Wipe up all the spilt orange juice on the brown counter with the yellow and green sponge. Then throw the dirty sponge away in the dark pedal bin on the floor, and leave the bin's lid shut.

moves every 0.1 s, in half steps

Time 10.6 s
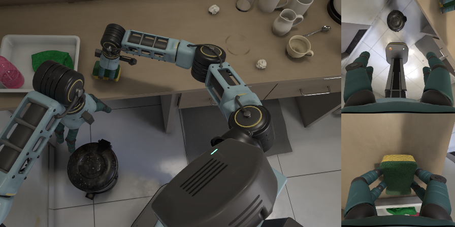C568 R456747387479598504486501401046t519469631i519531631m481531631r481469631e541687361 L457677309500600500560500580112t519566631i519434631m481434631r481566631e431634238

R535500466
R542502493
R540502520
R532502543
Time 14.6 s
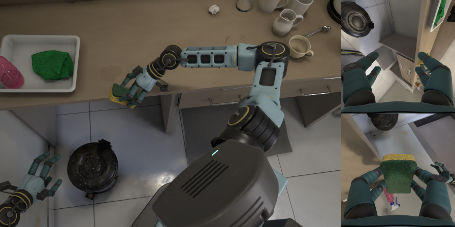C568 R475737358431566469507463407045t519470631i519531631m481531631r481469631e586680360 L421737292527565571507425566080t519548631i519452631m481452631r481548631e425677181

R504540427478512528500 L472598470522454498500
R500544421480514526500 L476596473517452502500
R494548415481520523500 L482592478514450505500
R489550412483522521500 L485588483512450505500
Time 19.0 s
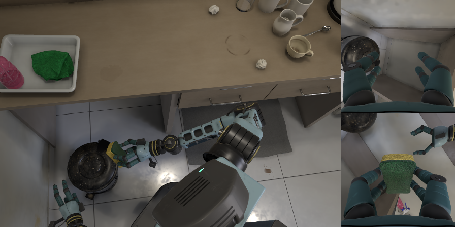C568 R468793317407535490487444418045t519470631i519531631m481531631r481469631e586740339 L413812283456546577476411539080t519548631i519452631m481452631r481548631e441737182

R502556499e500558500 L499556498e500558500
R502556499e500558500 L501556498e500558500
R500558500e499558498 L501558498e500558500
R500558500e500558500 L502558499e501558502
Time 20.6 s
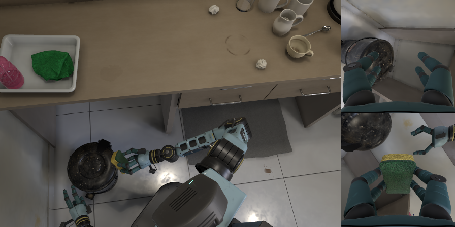C568 R468828317407536490487444418045t519470631i519531631m481531631r481469631e586776339 L413847283456546577476411539080t519548631i519452631m481452631r481548631e441773182

R502554499e501556502 L502556499e500556500
R502556499e500556500 L502556499e500556500
R500554500e499554502 L500554500e498556501
R500556500e500556500 L500556500e500556500
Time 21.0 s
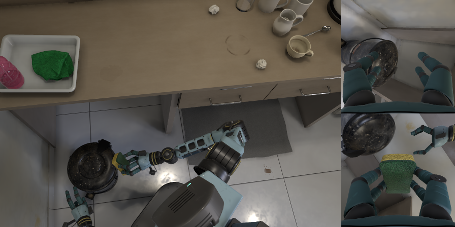C568 R468838317407536490487444418045t519470631i519531631m481531631r481469631e586785339 L413857283456546577476411539080t519548631i519452631m481452631r481548631e441782182

R500554500e499556502 L500554500e500556500
R502554499e501556502 L500554500e500556500
R502554499e501556502 L502554499e500556500
R502554499e499556502 L502552499e498556499
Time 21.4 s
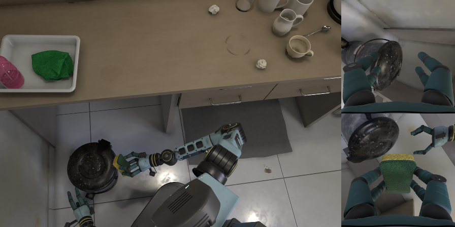C568 R468846317407536490487444418045t519470631i519531631m481531631r481469631e586794340 L413865283456546577476411539080t519548631i519452631m481452631r481548631e441791182

R502548499e498552509 L502548499e497554497
R500540500e497544513 L500540500e495546495
R499532498e497534511 L500532500e497536497
R499522498e497524505 L499522498e498524499
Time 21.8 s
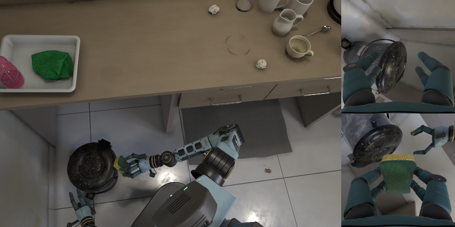C568 R468853317407536490487444418045t519470631i519531631m481531631r481469631e586801341 L413872283456546577476411539080t519548631i519452631m481452631r481548631e440798182

Re500514500 Le500514500
R502506499
hold
hold
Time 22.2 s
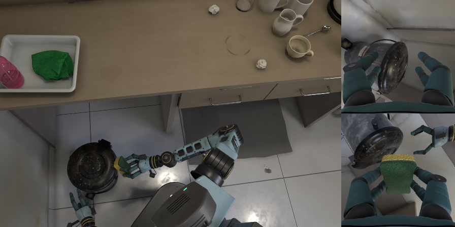C568 R468855317407536490487444418045t519470631i519531631m481531631r481469631e586803341 L413874283456546577476411539080t519548631i519452631m481452631r481548631e440800182

hold
R501500496 L506518509501494502500
R502500493 L511534520503488503500
R505500486 L513540534503488503500
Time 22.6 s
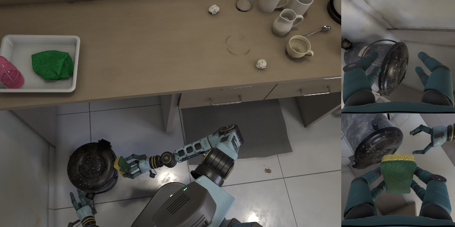C568 R468855317407536490487444418045t519470631i519531631m481531631r481469631e586803341 L413876284454545576476411538080t519548631i519452631m481452631r481548631e441802183

R508500483 L509536543
R509500479 L506526546501496502500
R509500479 L503516545
R509500477 L503508534
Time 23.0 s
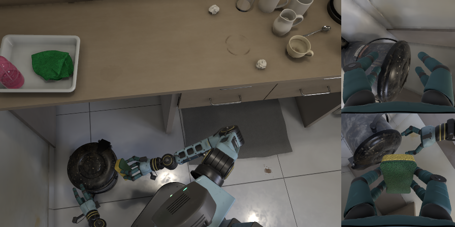C568 R469855314407536490487444418045t519470631i519531631m481531631r481469631e586803340 L414880290451544575476410536080t519548631i519452631m481452631r481548631e444807191

R509500477 L502502524
R507498480 L501494512
R506498484 L502486506
R505498488 L501476504
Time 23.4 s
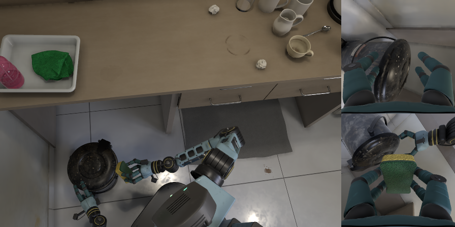C568 R470855311407536490487444418045t519470631i519531631m481531631r481469631e587804339 L414880293450544575476410537080t519548631i519452631m481450631r481548631e444808193

R504500491 L501468504m500502501
L502458508500500500500m500503501
L503450512m500505501
L504436515498500501500m500506501
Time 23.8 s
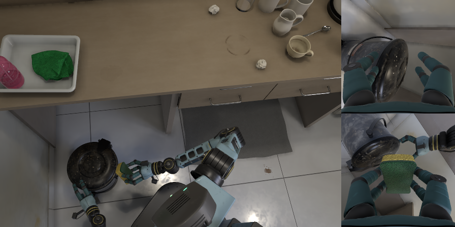C568 R470855310407535490487444418045t519470631i519531631m481531631r481469631e587804339 L414875294450544575476410537080t519548631i519452631m481449631r481548631e442806191

L506422521497500503500m500506501
L508408525495500503500
L512400530495500503500m500503500
L515398535495500503500m500503500
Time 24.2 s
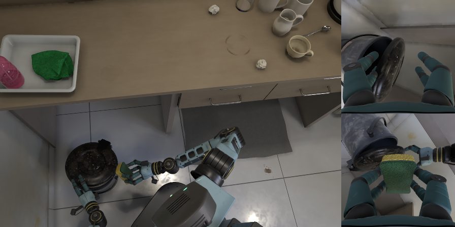C568 R470855310407535490487444418045t519470631i519531631m481531631r481469631e587804339 L416862298450545574477411539080t519548631i519452631m481453631r481548631e438801190

L519398541493500504500
L523400548493500504500m500501500
L526402553493500504500
L528406559493500504500
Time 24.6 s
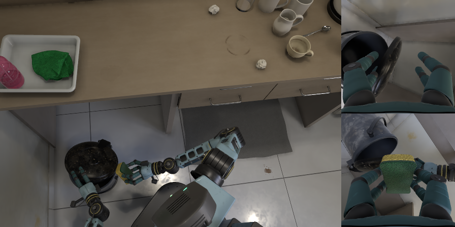C568 R470855310407535490487444418045t519470631i519531631m481531631r481469631e587804339 L418848304449547572478412542080t519548631i519452631m481454631r481548631e433797194

L531410564
L533414570492502502500m500499500
L536420575492502502500
L539426579493500504500
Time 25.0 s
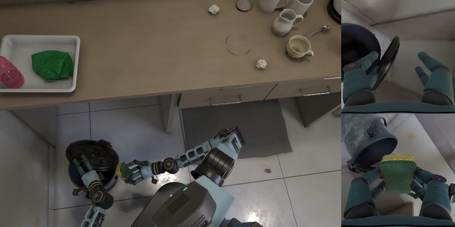C568 R470855310407536490487444418045t519470631i519531631m481531631r481469631e587804339 L423833315448549570480414546080t519548631i519452631m481453631r481548631e431795204

L540434581495500503500e499488598
L536444575495500503500m500499499
L532454566
L522470544496500501500
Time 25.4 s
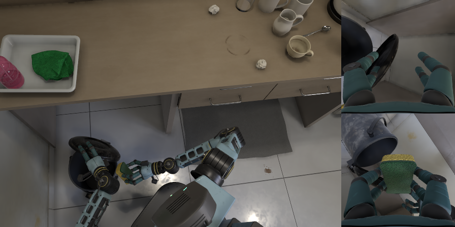C568 R470855310407536490487444418045t519470631i519531631m481531631r481469631e587804339 L429824328447551568481415549080t519548631i519452631m481452631r481548631e431794219

hold
hold
Lm500500501
hold
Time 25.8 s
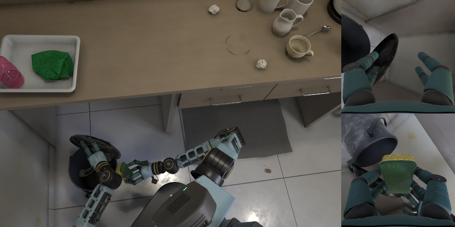C568 R470855310407535490487444418045t519470631i519531631m481531631r481469631e587804339 L430822331447551568481415550080t519548631i519452631m481451631r481548631e431793222

hold
R477506500502506499500
R452516500503512497500
R417526499506520492500
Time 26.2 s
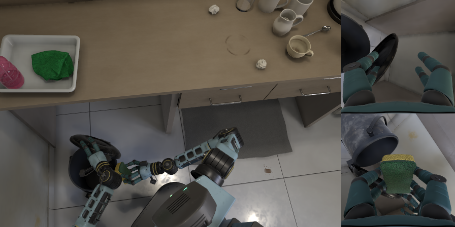C568 R468856310407536492485444418045t519470631i519531631m481531631r481469631e585806338 L430822331447551568481415550080t519548631i519452631m481451631r481548631e431793222

R394536497509526485500
R378542501511528479500
R371546505511526472500
R369548513512524468500
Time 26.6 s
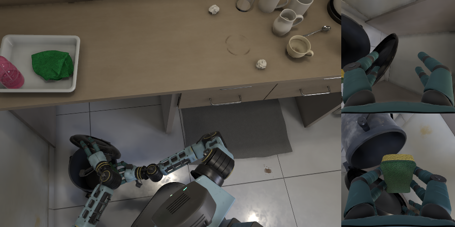C568 R450862311410543507469450419045t519470631i519531631m481531631r481469631e566814335 L430822331447551568481415550080t519548631i519452631m481451631r481548631e431793222

R373552519511522464500
R380564525510518460500
R391574526510516458500
R412576527507512463500
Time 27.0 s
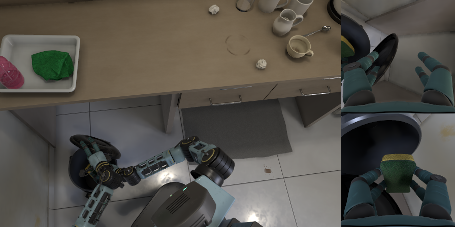C568 R431873315422559519452462421045t519470631i519531631m481531631r481469631e542815330 L430822330447551568481415550080t519548631i519452631m481451631r481548631e431793222

R432570524506510467500
R454556520504508474500
R469542514503506481500
R484526508503504487500
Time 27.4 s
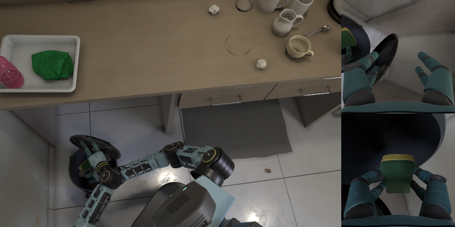C568 R422882318432569524444472422045t519470631i519531631m481531631r481469631e526812322 L430822330447551568481415550080t519548631i519452631m481451631r481548631e431793222

hold
hold
hold
hold
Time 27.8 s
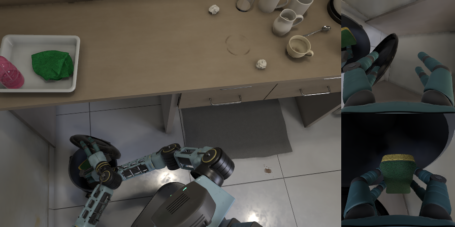C568 R421885319435572526442475423045t519470631i519531631m481531631r481469631e523811320 L430822330447551568481415550080t519548631i519452631m481451631r481548631e431793222

hold
Rt500502500i500496500m500496500r500504500
Rt500495501i500504501m500503501r500496501
Rt500487501i500512501m500511501r500488501
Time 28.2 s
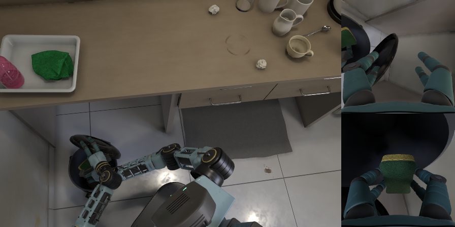C568 R421885319435572526442475423047t519469631i519532631m481532631r481468631e523811320 L430822330447551568481415550080t519548631i519452631m481451631r481548631e431793222

Rt500486500i500513500m500513500r500487500
Rt500489499i500512499m500512499r500488499
Rt500495499i500506499m500507499r500494499
Rt500499500m500503500
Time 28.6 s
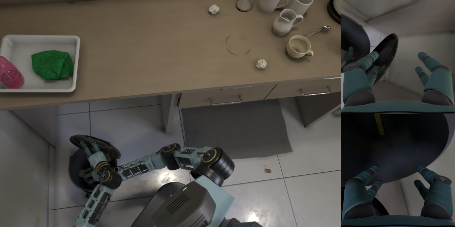C568 R421885319435572526442475423075t519454631i519545631m481545631r481455631e523811320 L430822330447551568481415550080t519548631i519452631m481451631r481548631e431793222

hold
hold
Rm500499500
hold
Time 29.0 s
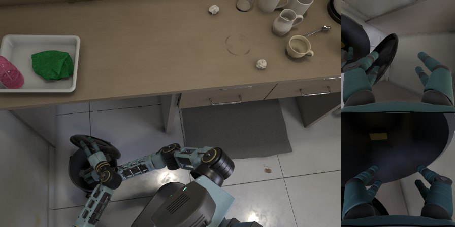C568 R421885319435572526442475423077t519454631i519546631m481547631r481454631e523811320 L430822330447551568481415550080t519548631i519452631m481451631r481548631e431793222

hold
hold
hold
hold
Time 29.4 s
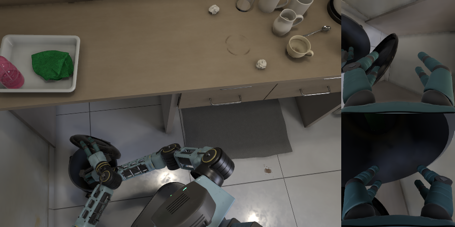C568 R421885319435572526442475423077t519454631i519546631m481546631r481454631e523811320 L430822330447551568481415550080t519548631i519452631m481451631r481548631e431793222

hold
R518476489504500499500t500498500i500502500m500503500r500498500 L502498499
R540454479508500500500t500486500i500514500m500514500r500486500 L502498499501502502500
R570434467510498499500t500483500i500519500m500520500r500480500e569516550
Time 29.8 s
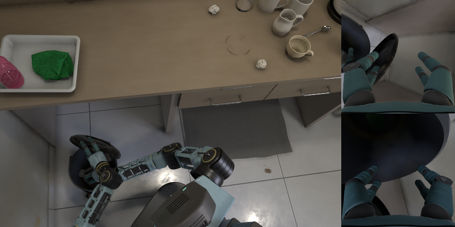C568 R423882318435571527442476422084t519450631i519550631m481550631r481451631e526812322 L430822330447551568482415550080t519548631i519452631m481451631r481548631e431793222

R593430461510496499500t500486500e584516554
R614438460508496500500t500492500e595514554
R629450462508494500500t500496500r500497500
R638462472506494500500
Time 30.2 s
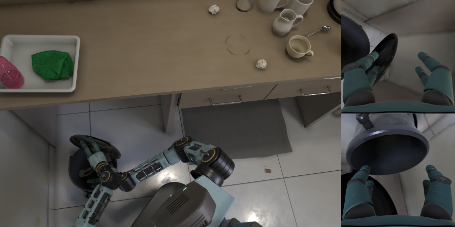C568 R438872312435570529443481420112t519434631i519565631m481566631r481434631e540814330 L430822330447551568483415550080t519548631i519452631m481451631r481548631e431793222

R638470483506494500500 L501500498
R624478491504494499500 L496506485502500499500
R598482495 L488514470
R563488496 L478528446505500497500
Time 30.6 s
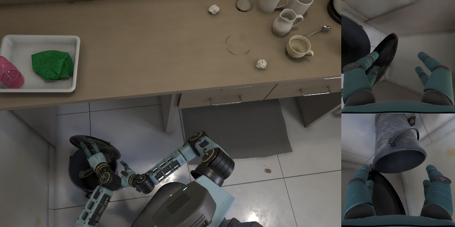C568 R458868310434570528446482418112t519434631i519566631m481566631r481434631e556814337 L430822329447550569482415549080t519548631i519452631m481451631r481548631e431793220

R534494497502498499500 L469540429505500497500
L466552418507500496500
L464560416
L464570418508500498500
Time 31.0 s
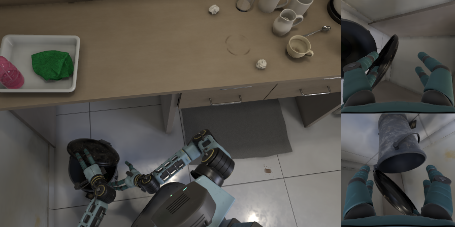C568 R462868309434570528447483417112t519434631i519566631m481566631r481434631e559813338 L425830318449549570481414546080t519548631i519452631m481451631r481548631e430794207

L468576424508500498500
L471582429507500496500
L473586435505500497500
L476592440505500497500
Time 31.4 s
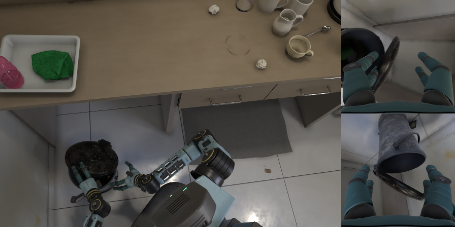C568 R462868309434570528447483417112t519434631i519566631m481566631r481434631e559813338 L420840308449547572480412543080t519548631i519452631m481451631r481548631e432795195

L478596446505500497500m500501500
L480600454507500496500
L484600461
L488596468506500498500
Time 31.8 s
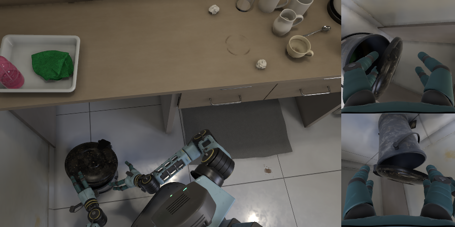C568 R462868309434570528447483417112t519434631i519566631m481566631r481434631e559813338 L416857299450545574478411540080t519548631i519452631m481451631r481548631e436799190

L491588473506500498500m500501499
L494576479m500502499
L496564485503500497500
L498548486
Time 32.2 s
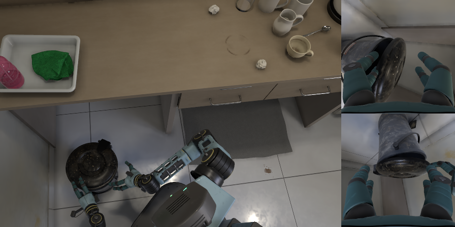C568 R462868309434570528447483417112t519434631i519566631m481566631r481434631e559813338 L414870295451544575477410537080t519548631i519452631m481452630r481548631e441804190

L500538485m500501500
L499526482
L500520475m500500501
L497510466
